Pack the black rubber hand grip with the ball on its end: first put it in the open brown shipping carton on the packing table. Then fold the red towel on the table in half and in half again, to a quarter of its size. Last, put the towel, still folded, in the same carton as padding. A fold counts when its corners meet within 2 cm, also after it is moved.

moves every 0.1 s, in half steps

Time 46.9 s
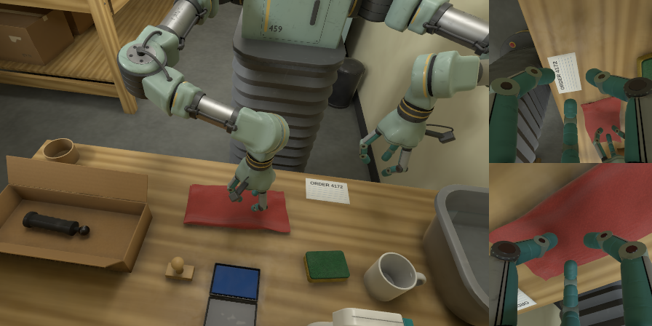C549 R512653353495600500453497588036t500474647i523513647m478513646e453579382 L590623365500600500522500403043t500529647i526485647m474485647e655564391

hold
R497498503
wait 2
Rt500514501i513508501m508495502
Ri519511503
Rt500514499i519511502m508495501
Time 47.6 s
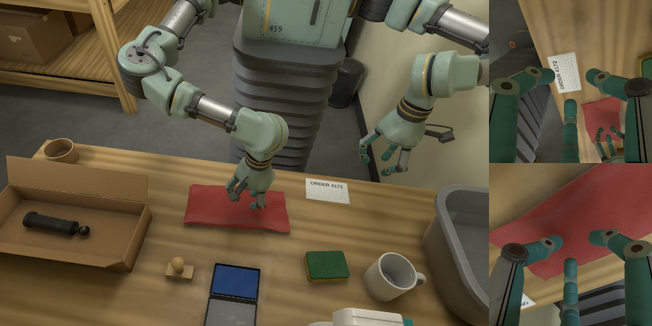C549 R512653354495600500453497588033t500484648i532519648m482510648e452579382 L590623365500600500522500403043t500529647i526485647m474485647e655564390

Ri520511501m509495499
Rt500503499i520512498m507496498
Ri518511498
Ri514508498
Ri510506498
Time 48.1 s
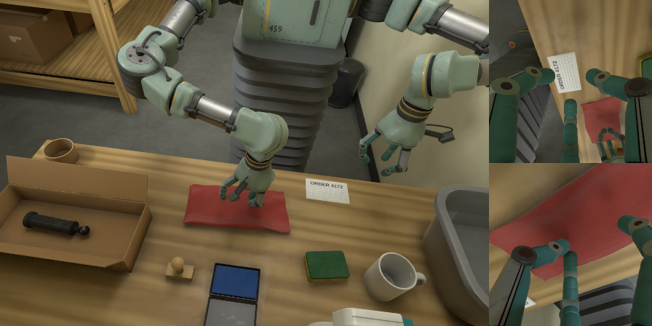C549 R512653354495600500453497588044t500490647i560535648m491505647e452579382 L590623365500600500522500403043t500529647i526485647m474485647e655564390

Ri506503499
hold
hold
R501526504
R503552505500498500500
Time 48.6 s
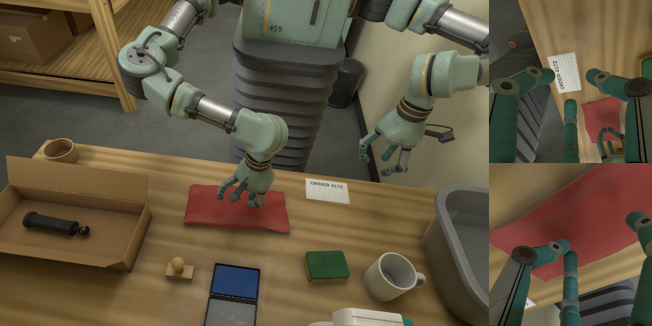C549 R512655354495600500453497588048t500490647i566538647m491505646e452580382 L590623365500600500522500403043t500529647i526485647m474485647e655564390

R503570507
R503566507
R501544506
R499522504
hold
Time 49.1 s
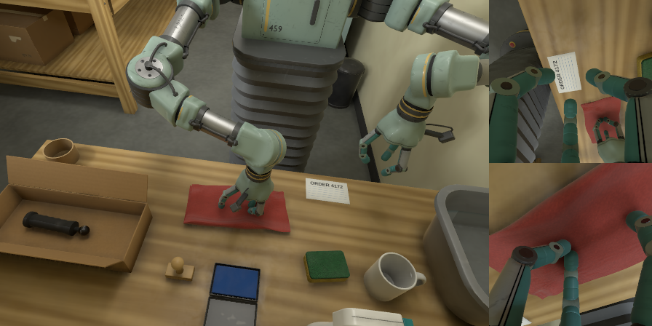C549 R513664354495600500452498588047t500492646i566538647m492505646e454586383 L590622365500600500522500403043t500529647i526485647m474485647e655564390

hold
hold
Ri494496500
Ri482490504
Ri480489503
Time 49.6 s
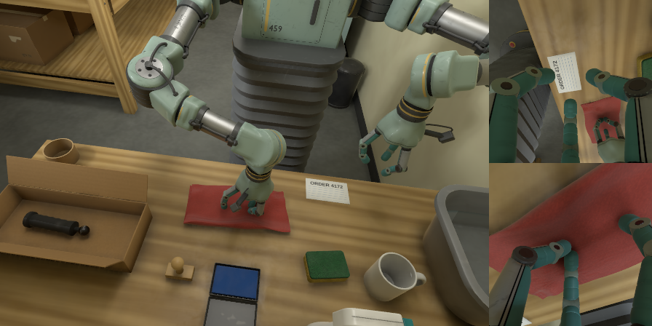C549 R513664354495600500452498588038t500492646i556532649m493505646e454587383 L590623365500600500522500403043t500529647i526485647m474485647e655564390

Ri482490502
Ri483490501
Ri484491501
Ri485491501
Ri485491501
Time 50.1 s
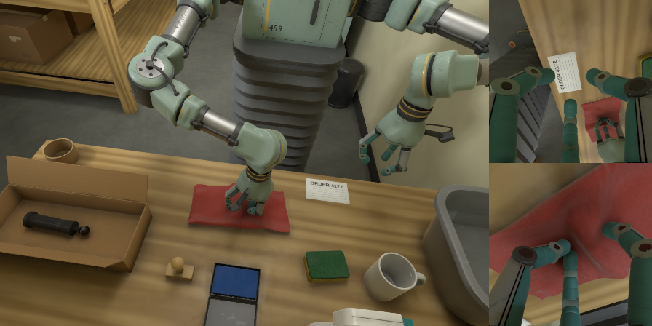C549 R513664354493600500453497588029t500491646i543525650m492505646e455586383 L590623365500600500522500403043t500529647i526485647m474485647e655564390

Ri485491501
Ri485491500
Ri484490499
Ri483490499
hold
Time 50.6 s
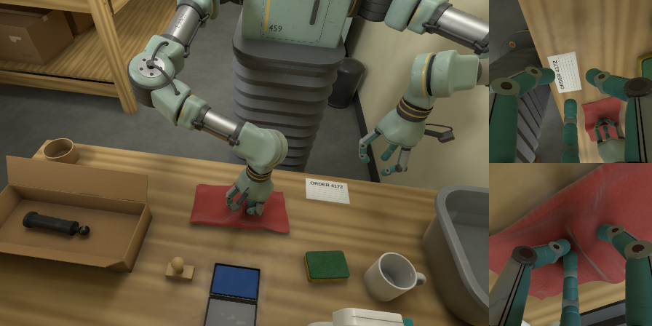C549 R512664354492600500453496588025t500491646i536521651m491505646e455586382 L590623365500600500522500403043t500529647i526485647m474485647e655564390

Ri484491498
Ri484491498
Ri485491498
Ri486491498
Ri487491498
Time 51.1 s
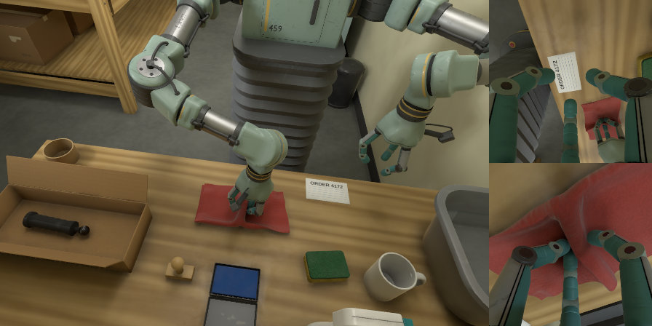C549 R513664354492600500453497588016t500491646i525515650m491505646e455586382 L590623365500600500522500403043t500529647i526485647m474485647e655564390

Ri487492498
Ri487492497
Ri487492497
Ri488492497
Ri488492497
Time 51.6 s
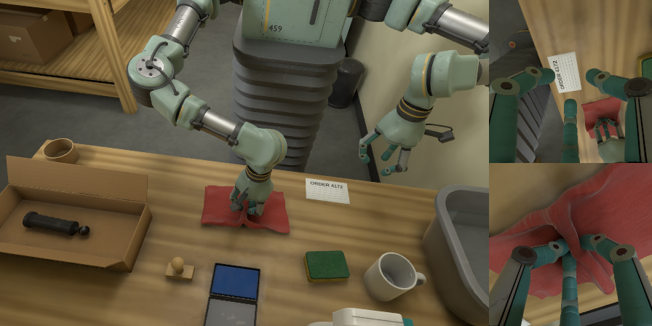C549 R513664354493600500453497588011t500490647i517510649m490504646e455586383 L590623365500600500522500403043t500529647i526485647m474485647e655564390

Ri488492496
hold
Ri489493497
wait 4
R501508506
R501494506
R501472506501498496500
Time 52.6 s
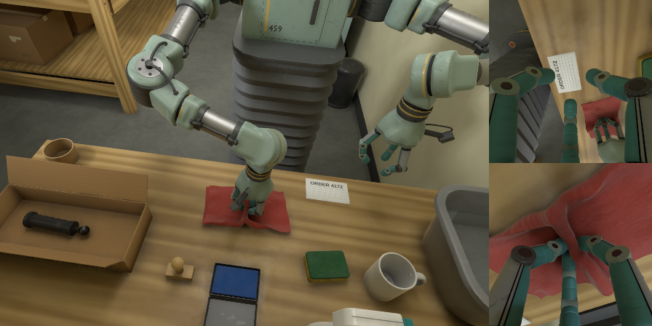C549 R513663354494600500452497588008t500488647i512508649m490503646e455586383 L590623365500600500522500403043t500529647i526485647m474485647e655564390

R499442504
R500414502499500494500
R497398503
R499394506499500494500
R497392503
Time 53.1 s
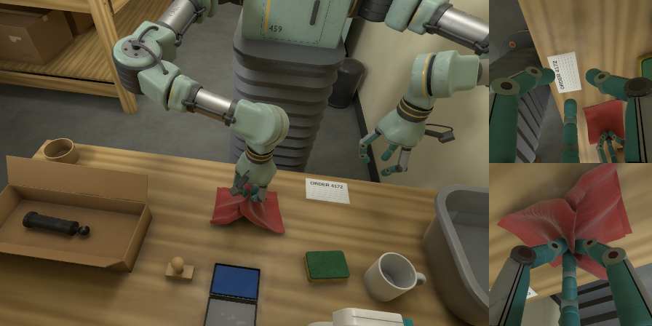C549 R513646354497600500452499588006t500488647i509507648m490504646e451577382 L590622365500600500522500403043t500529647i526485647m474485647e655564390

R498394502501500496500
R498400502501500496500
R499410504
R499436504
R499464504500500498500
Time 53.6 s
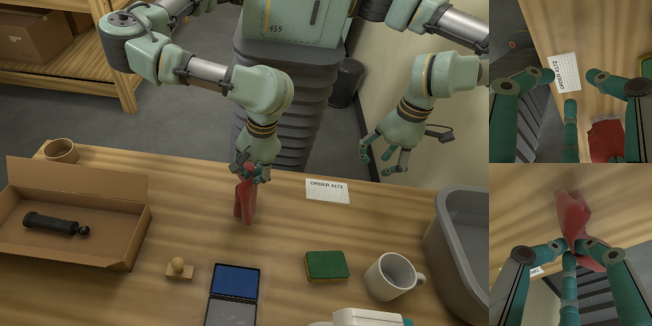C549 R513629354499600500452500588006t500488647i509507648m490504646e448564381 L590623365500600500522500403043t500529647i526485647m474485647e655564390

hold
R498496502
hold
hold
hold
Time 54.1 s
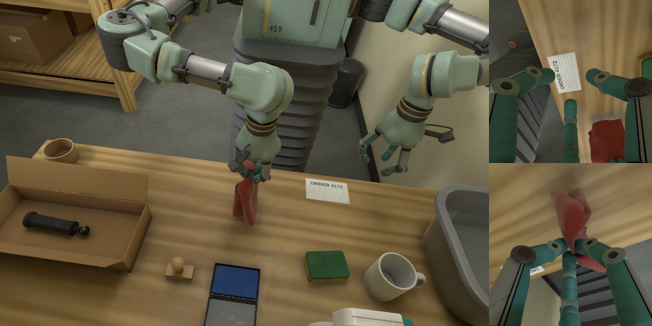C549 R513628354500600500452500588006t500488647i509507648m490504646e448564381 L590623365500600500522500403043t500529647i526485647m474485647e655564390

hold
hold
hold
hold
hold
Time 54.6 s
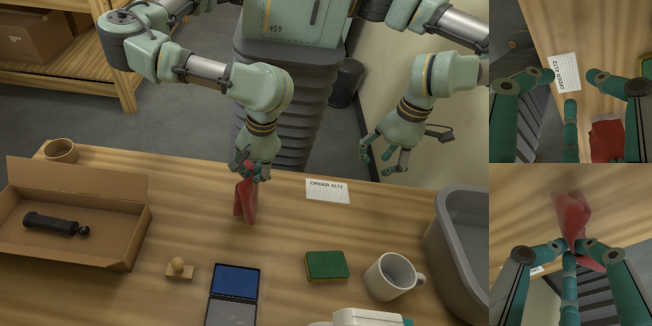C549 R513628354500600500452500588006t500488647i509507648m490504646e448564381 L590623365500600500522500403043t500529647i526485647m474485647e655564390

hold
hold
hold
hold
hold
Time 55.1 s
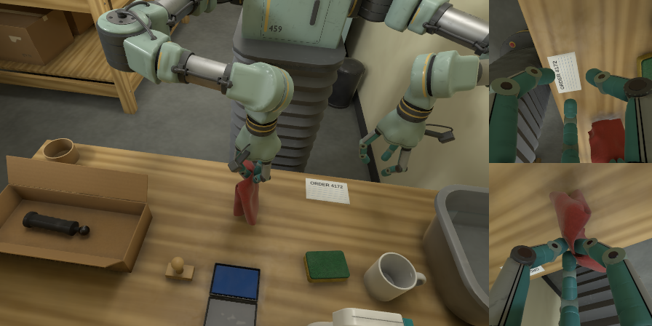C549 R513628354500600500452500588006t500488647i509507648m490504646e448564381 L590623365500600500522500403043t500529647i526485647m474485647e655564390

hold
hold
hold
hold
hold
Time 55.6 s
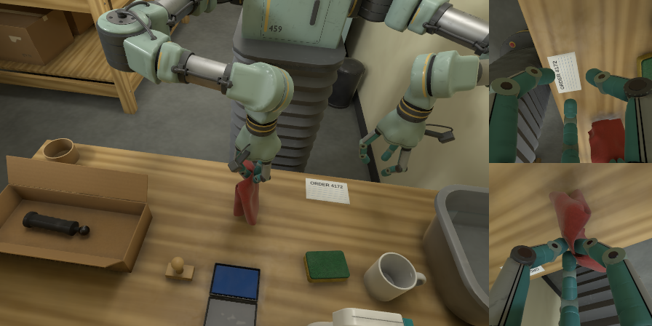C549 R513628354500600500452500588006t500488647i509507648m490504646e448564381 L590623365500600500522500403043t500529647i526485647m474485647e655564390

R484508515
R471518528
R455530535
R448536532 L497496503
R442540522
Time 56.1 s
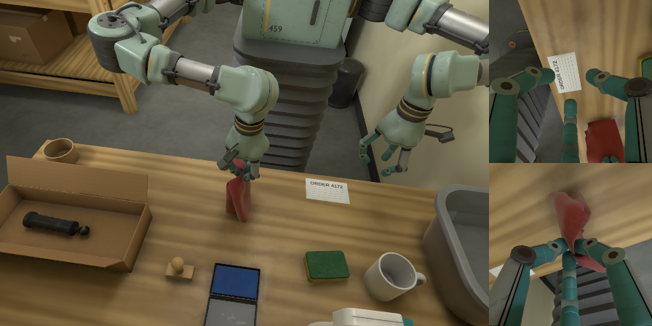C549 R506633359500600500452500588006t500488647i509507648m490504646e442567384 L590623365500600500522500403043t500529647i526485647m474485647e655564390

R441542516
R440542511
R441542509
R441542508
R441544506
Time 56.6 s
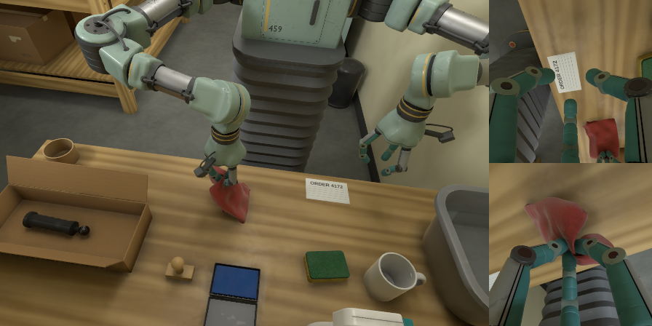C549 R494642360500600500452500588006t500488647i509507648m490504646e432571390 L590622365500600500522500403043t500529647i526485647m474485647e655564390

R442548504
R444548502
R444548502
R444548502
R446548503
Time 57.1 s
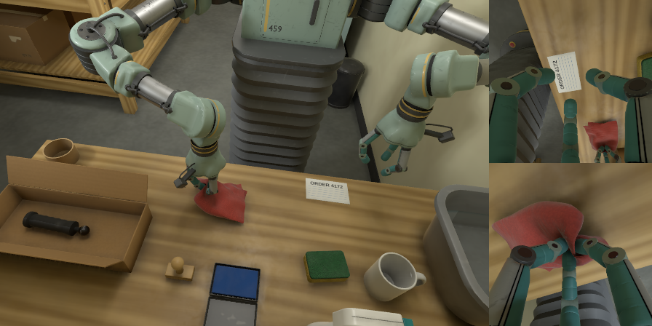C549 R483653360500600500452500588006t500488647i509507648m490504646e425576396 L590622365500600500522500403043t500529647i526485647m474485647e655564390

R446548503
R449544501
R453540500
R469526501
R483514502
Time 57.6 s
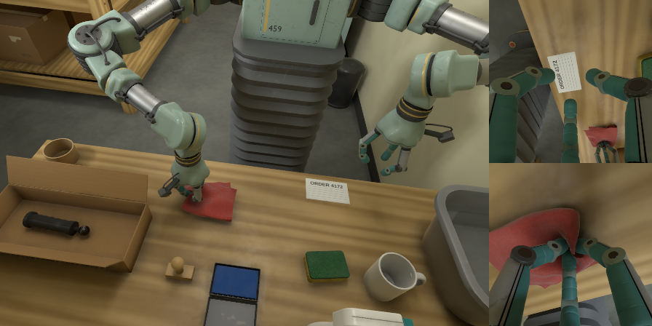C549 R474661360500600500452500588006t500489647i509507648m490504646e421581402 L590622365500600500522500403043t500529647i526485647m474485647e655564390

hold
hold
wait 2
Rt500493499i507502498m494506500
Rt500482499i516507497m485512500
Rt500481499i518508497m483513500
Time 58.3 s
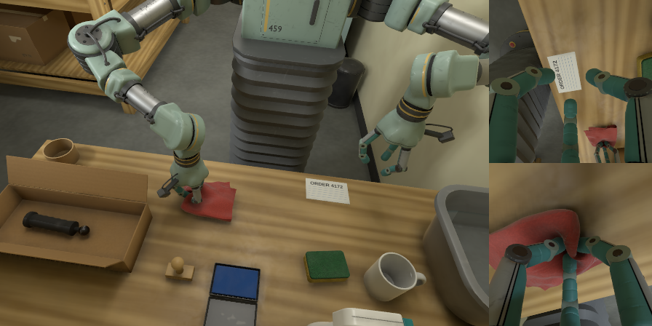C549 R473661360500600500452500588017t500482646i514508646m486508646e421581402 L590622365500600500522500403043t500529647i526485647m474485647e655564390

R500494502t500484499i511506500m485511500
R502478502t500491499i502502501m490507500
R501456504t500503499i494497499m505497498
R507432508500494500500t500519496i480489492m523486492
R513420515500486500500t500530489i470483482m535479481
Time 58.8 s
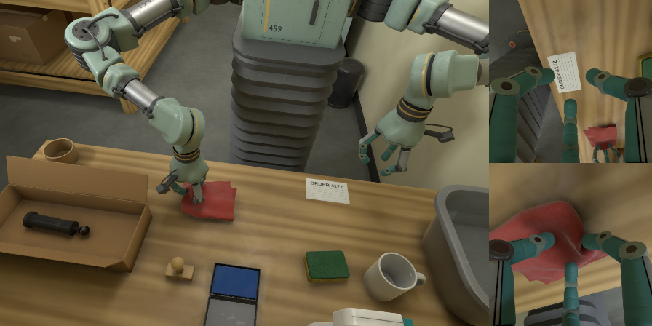C549 R474656360500600500451500587030t500475644i518510644m480512644e420578402 L590622365500600500522500403043t500529647i526485647m474485647e655564390

R525434526500474500500t500528486i470483478m533480477
R533458534500464500500t500488506i515509508m485508508
R539478539500458500500
R540488542500456500500
R542496542500456500500
